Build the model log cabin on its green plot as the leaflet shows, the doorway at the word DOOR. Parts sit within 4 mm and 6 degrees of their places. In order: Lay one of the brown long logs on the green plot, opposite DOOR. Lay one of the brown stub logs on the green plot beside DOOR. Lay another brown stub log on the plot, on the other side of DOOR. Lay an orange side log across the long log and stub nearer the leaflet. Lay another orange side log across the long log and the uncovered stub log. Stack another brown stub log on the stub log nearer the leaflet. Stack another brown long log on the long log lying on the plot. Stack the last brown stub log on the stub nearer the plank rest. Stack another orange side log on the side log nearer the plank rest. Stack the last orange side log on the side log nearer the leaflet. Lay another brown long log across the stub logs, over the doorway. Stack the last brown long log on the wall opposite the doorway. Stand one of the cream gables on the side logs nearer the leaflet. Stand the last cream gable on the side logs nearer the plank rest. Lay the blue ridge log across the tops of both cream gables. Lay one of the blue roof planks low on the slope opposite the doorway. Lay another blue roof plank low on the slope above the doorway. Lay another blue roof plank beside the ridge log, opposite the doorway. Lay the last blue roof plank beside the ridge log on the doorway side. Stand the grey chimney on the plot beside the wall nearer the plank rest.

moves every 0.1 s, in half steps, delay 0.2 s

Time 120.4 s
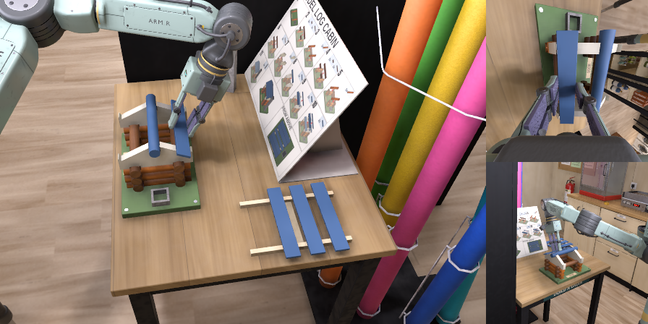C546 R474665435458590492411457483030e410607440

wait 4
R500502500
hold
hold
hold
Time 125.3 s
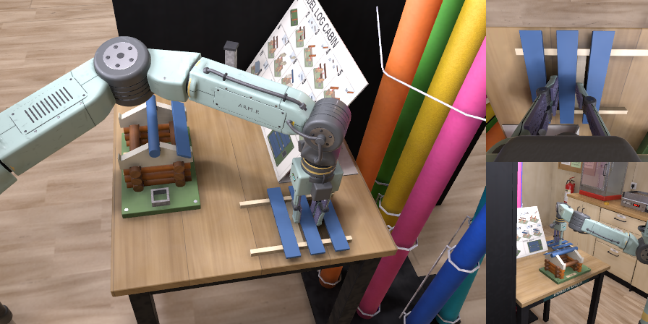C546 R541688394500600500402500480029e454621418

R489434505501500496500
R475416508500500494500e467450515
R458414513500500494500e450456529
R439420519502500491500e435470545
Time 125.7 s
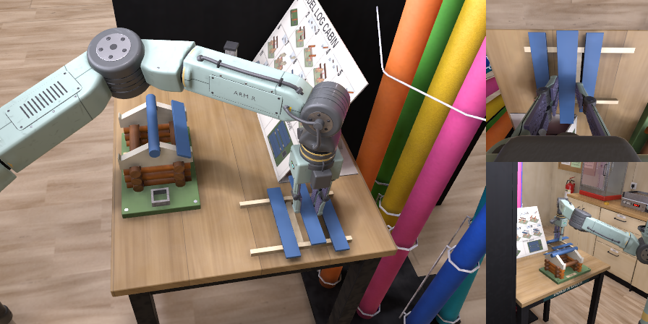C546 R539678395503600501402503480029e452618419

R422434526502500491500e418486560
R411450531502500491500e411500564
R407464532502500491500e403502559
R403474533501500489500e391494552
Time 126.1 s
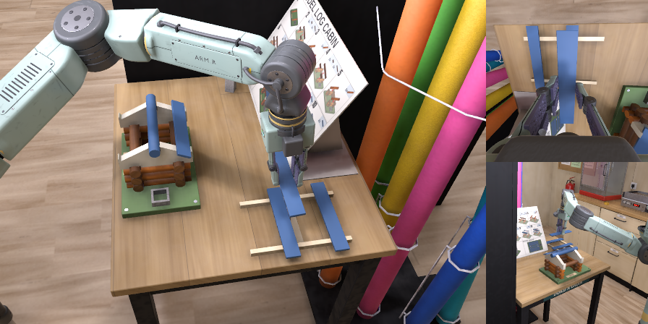C546 R528663398509600502402509481029e438610428

R399482533501500489500e383490544
R399486533501502489500e380500538
R397490532501502489500e376510533
R397490532501500489500e374516525
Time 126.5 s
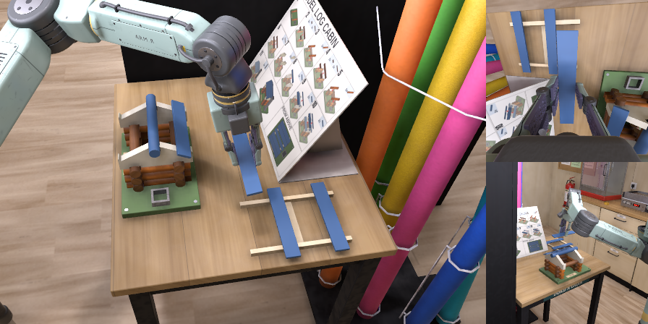C546 R505656406519598504404519481029e415609439

R401488533501500489500e376518515
R399488533501500489500e372526507
R397490534501500489500e370530498
R401490533500500490500e374540490
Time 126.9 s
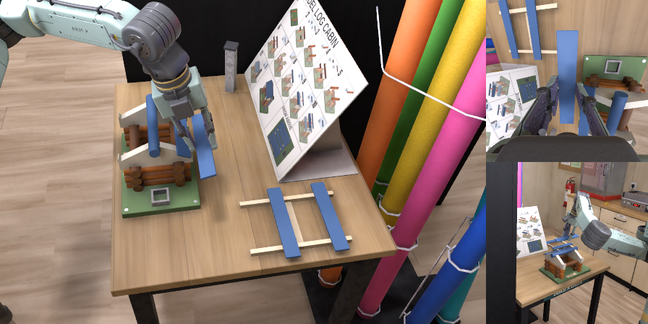C546 R483654412528596506406529482029e388612444

R399490533500500490500e373548480
R399494533502500491500e378556473
R398500536502500491500e381564462
R404508536500500492500e387570454
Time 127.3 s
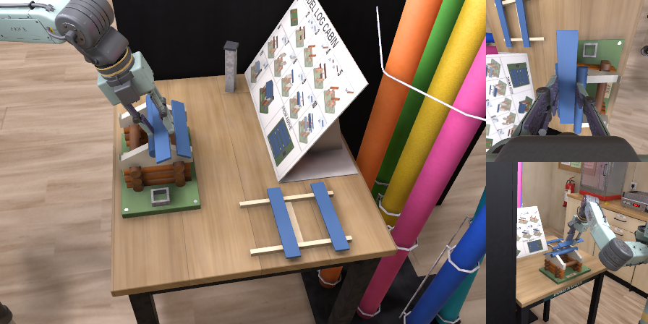C546 R462651419536593507409537482029e361620442

R420524534500500494500
R440538532500500494500
R474546521501500496500
R499544513
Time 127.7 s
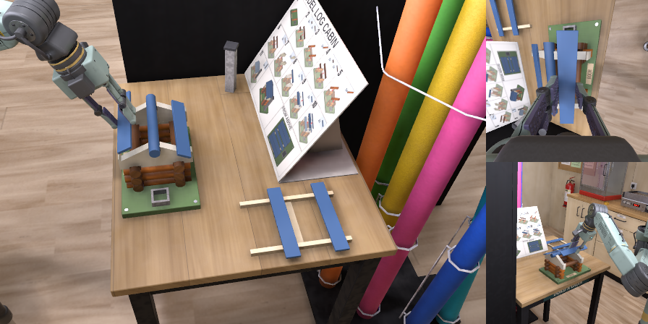C546 R444653426542591508411542482029e337635433

R507526504
hold
hold
hold
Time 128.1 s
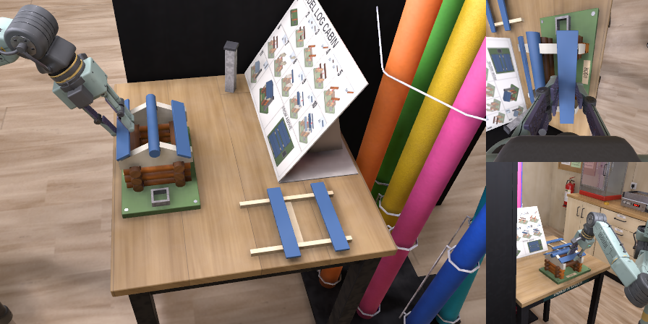C546 R442662429543590508412544483029e333644430

R504508501500500498500
R507514502501500498500
R507516502e500504498
R506512500
R502508500
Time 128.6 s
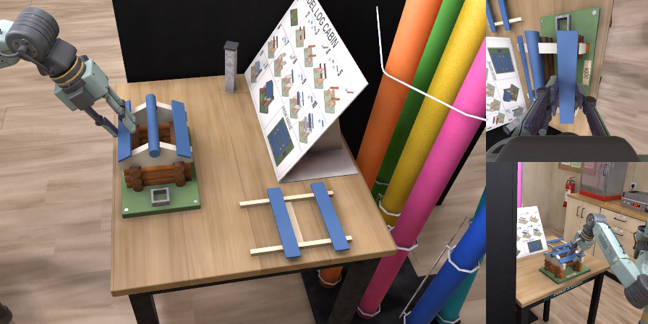C546 R442663429544589509412545483029e333645430

R500506500
R498502500
R498500500500500500510
R500500500500500500507
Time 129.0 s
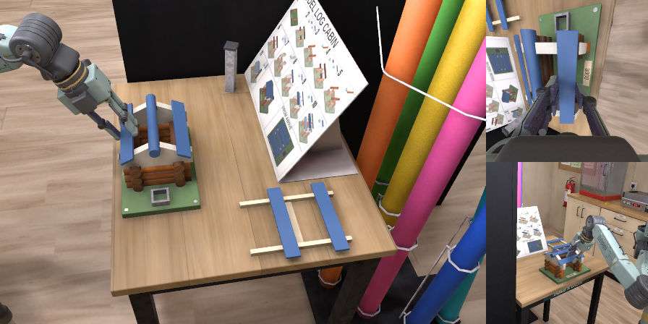C546 R443665429544589509412545483029e333646430

R500500500
hold
hold
hold
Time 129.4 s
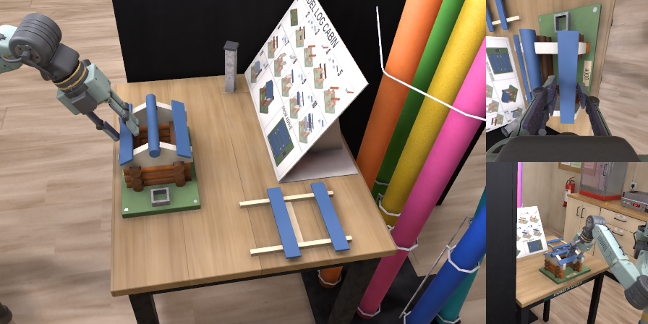C546 R443665429544589509412545483036e333646430

R491482498
R486462495500500502500
R492444485499500504500e506452507
R508438475498500507503e525434518
R541448467498500509503e558420535
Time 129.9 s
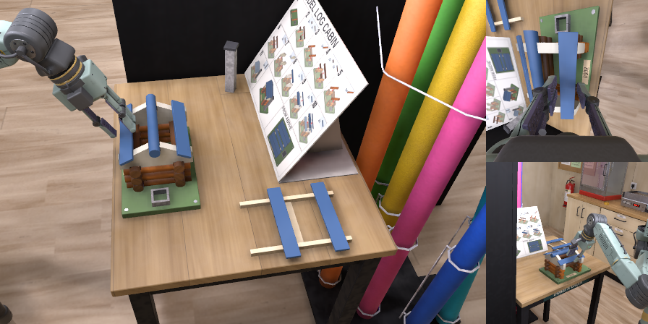C546 R441661429544589509412545483036e332644429

R572466459499500511503e590416548
R592488456497502511500e611420547
R597504459497500511500e617432539
R597510461497500511500e623440529
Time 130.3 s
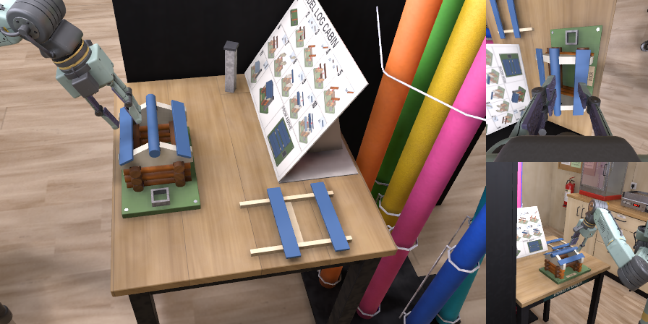C546 R449651422538592508410539482039e344628436

R597514461497500511500e627448520
R602516462497500513500e633456512
R598516463499500513500e630466502
R600516463499500513500e636492501
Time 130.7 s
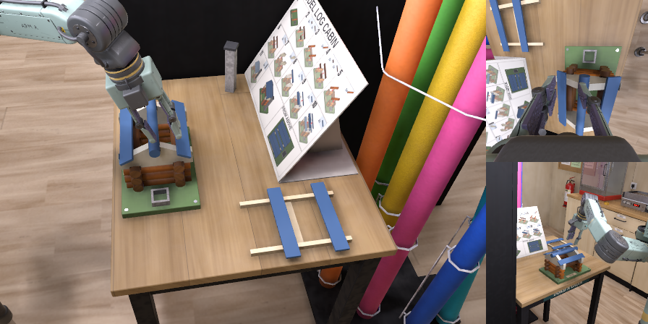C546 R470652413529596505406530482039e370614443

R598518463497500511500e637516497
R598520463497500513500
R600522463497500513500
R598526463499500511500
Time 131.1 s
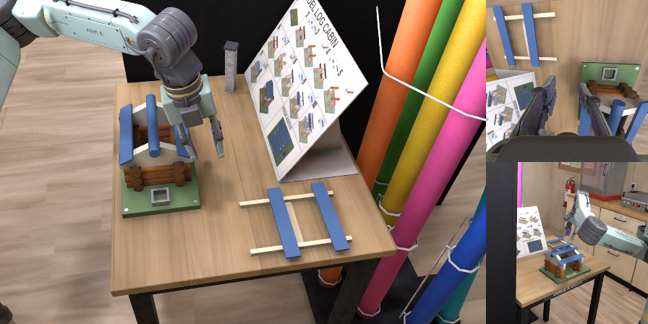C546 R491655406519598504404520481039e400611443

R597534466499500511500e611510458
R593546467499500511500e604518455
R583556471498500509500e592528456
R568570475498502509500e575538463
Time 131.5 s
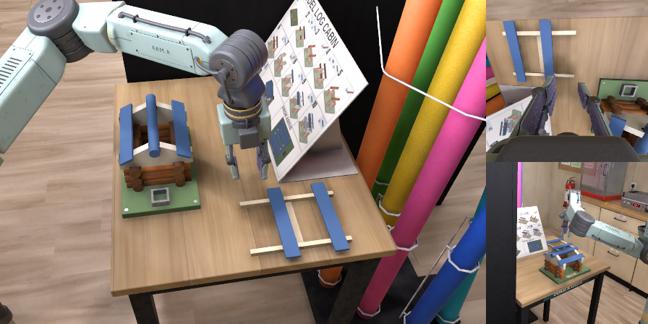C546 R509660399510599502402510481039e426613436

R551578483498500507500e559540471
R529570491499500504500
R512554497500500502500
R502532501
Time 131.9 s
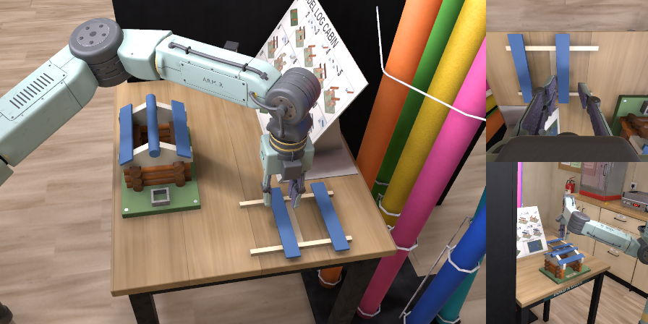C546 R527674392501600500402501481039e443619427

hold
hold
hold
R500510500498500500500
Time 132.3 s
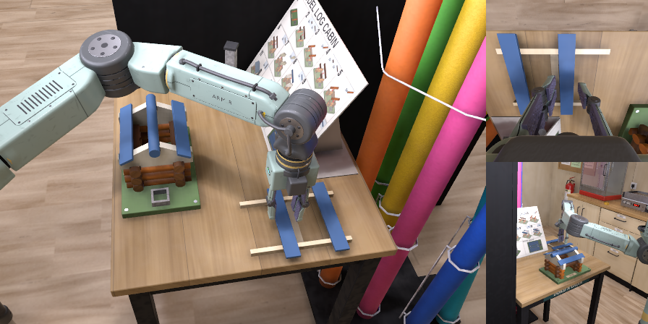C546 R529682392500600500402500481039e445623427

R502522500
R502530501
R500528500
R500518500
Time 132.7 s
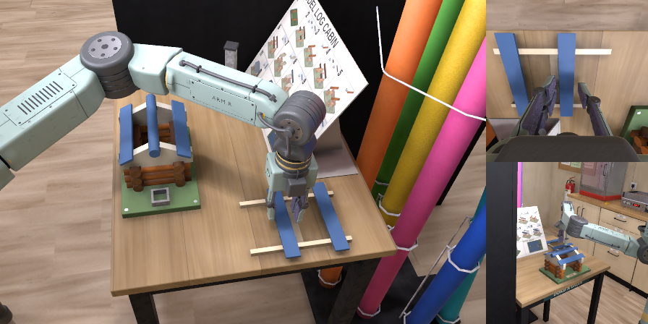C546 R529683392500600500402500481039e446625427

hold
hold
hold
R498500500500500500461
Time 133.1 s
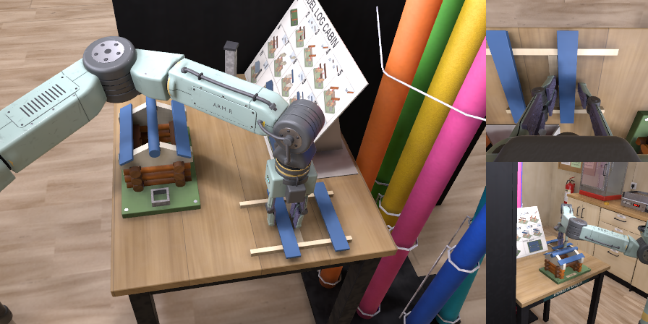C546 R529688392500600500402500481039e446627427

hold
hold
hold
hold
hold
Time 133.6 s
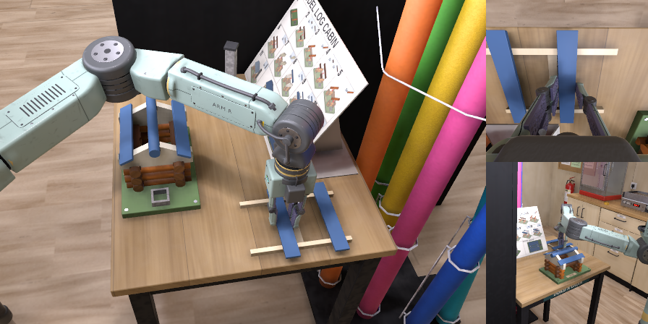C546 R529688392500600500402500481030e446627428

hold
hold
R500490500
R498474500500500502500e499482496
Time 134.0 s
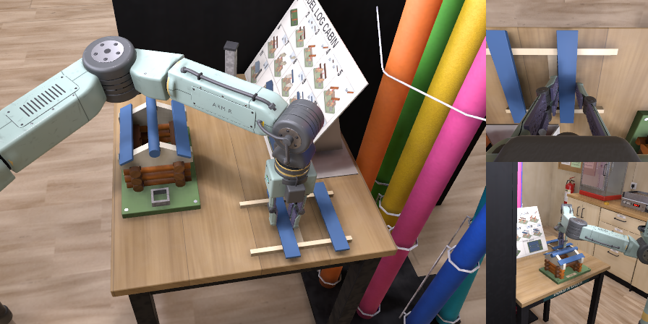C546 R529688392500600500402500481029e446627428

R484458512499500504500e488474503
R464448528498500507500e473472515
R443448543499500511500e459474525
R432452550497500513500e455474526
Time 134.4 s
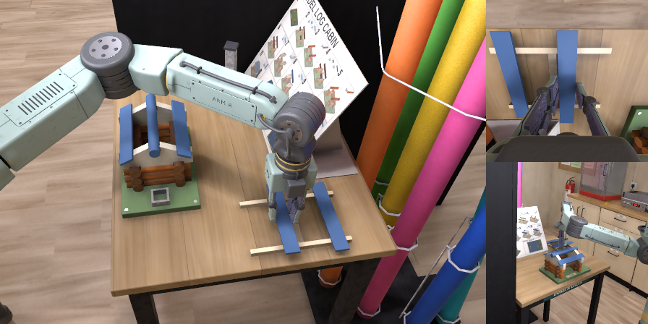C546 R527683393499600500402499481029e445624427

R425456556498500517500e449478527
R424460558496500517500e452480524
R420464559497500519500e447486526
R418466560497500519500e448488523
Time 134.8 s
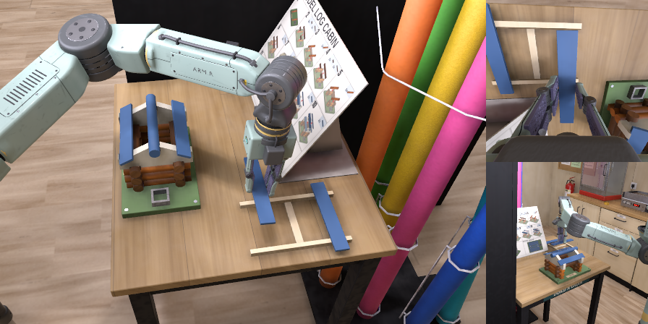C546 R514672403490599498402490481029e435619433

R420466559497500519500e449484519
R419468562497500519500e449482517
R419468562497500519500e447468509
R420468559497500519500e445458503
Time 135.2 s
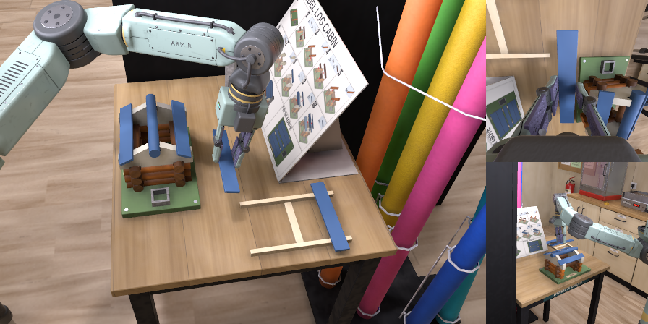C546 R499666413479598496404479481029e423615438

R421472557498500517500e447466503
R425474554499500513500e446480507
R437484545499500511500e454492507
R453496528
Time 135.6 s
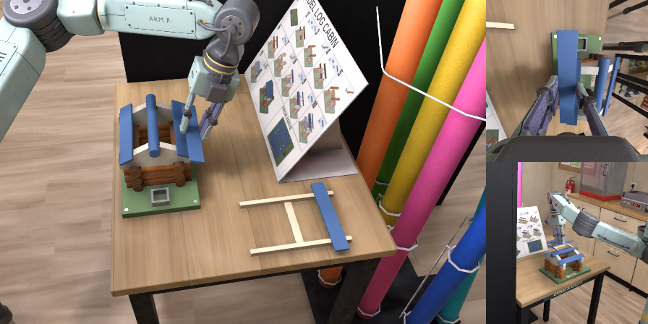C546 R480658427466594493408465482029e411608440

R476504512499500504500
R491504504
hold
hold
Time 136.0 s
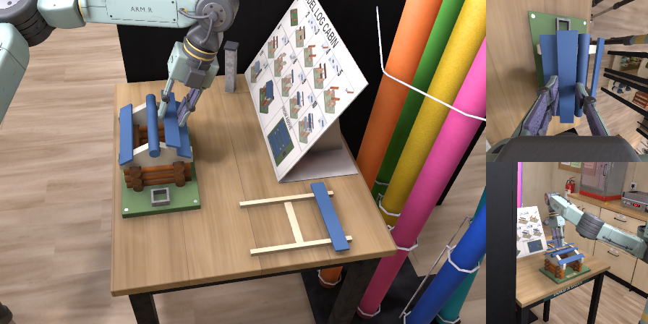C546 R469657434461592492410460482029e403608441

hold
R498508500
R494514501
R492516500
R494514500
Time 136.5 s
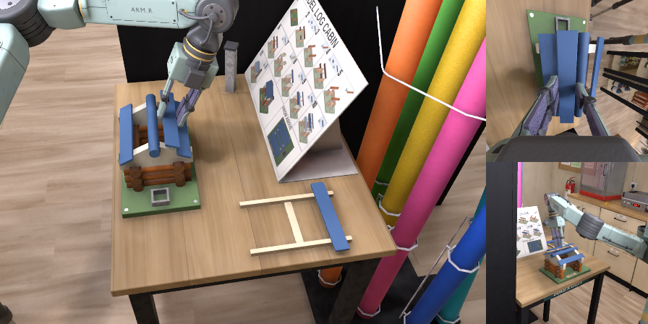C546 R469657434461592492410460482029e403608442

R500510500
hold
R502502500
R502500500500500500510
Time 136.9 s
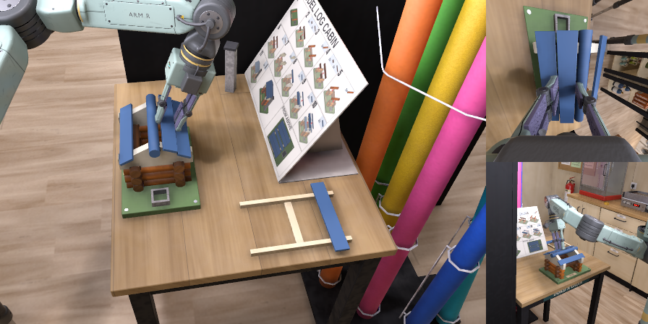C546 R468660434461592492410460482029e402610442

R502500500500500500505
R500500500
hold
hold
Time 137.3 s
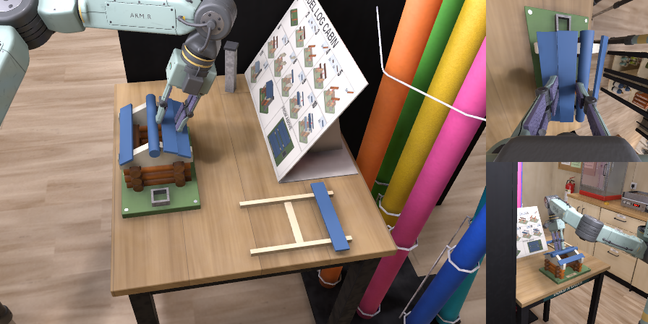C546 R468661434461592492410460482034e402610442

hold
R510488500
R522478497501502498500e520484491
R546486484501502496500e536488489
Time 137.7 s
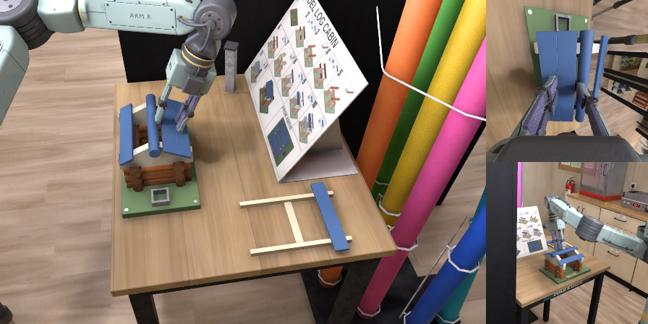C546 R468660434461592492410460482034e402610442

R565500473500500494504e555502488
R586514464502500491500e568512485
R595522458503500489500e572516482
R594524456503500487500e569512479
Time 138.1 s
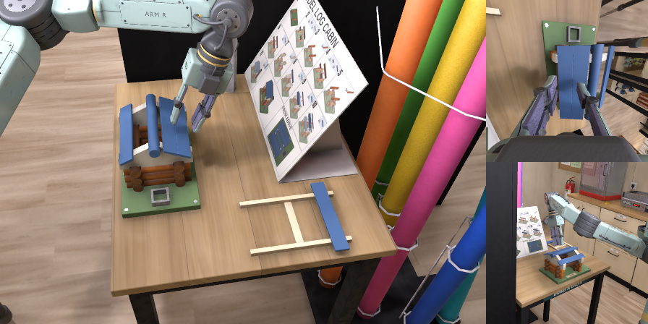C546 R479658430464593492409463483038e410609440

R596526455502500485500
R595528458504500483500
R596530455504500483500
R594530456504500483500e560514468
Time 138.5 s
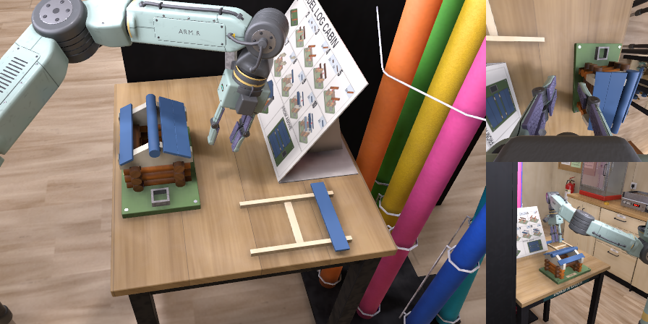C546 R500664421472596495406472482038e425612436

R594530456504500483500e559514465
R596528455504500483500e561520462
R596530455504500483500e562520458
R594530456502500483500e559518454
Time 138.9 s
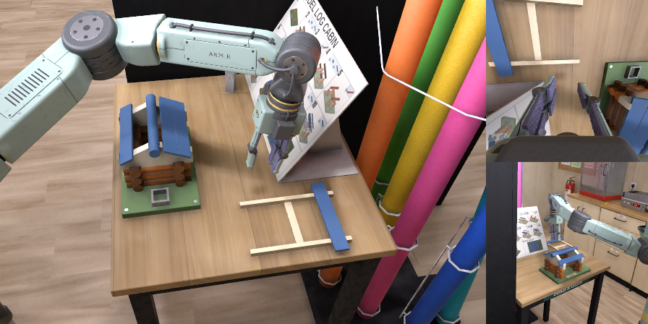C546 R520670412484599497403484482038e439616429

R596530455502500483500
R593530458502500485500
R583532461503500489500
R565528469502500491500
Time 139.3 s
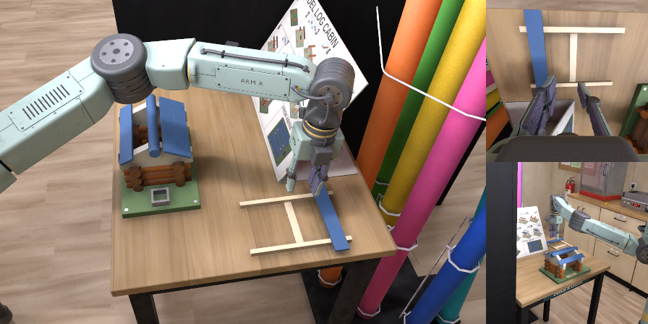C546 R540676402494600499402494481038e453620419

R545524481502500493500
R523512492
hold
R500500500
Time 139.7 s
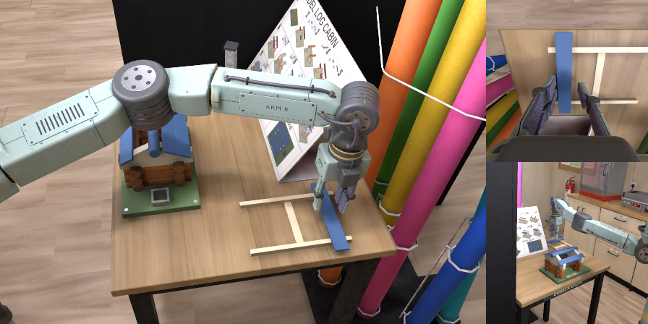C546 R553682397499600500402499481038e463626407

hold
R500502500
R502510501500500498500
R502520501
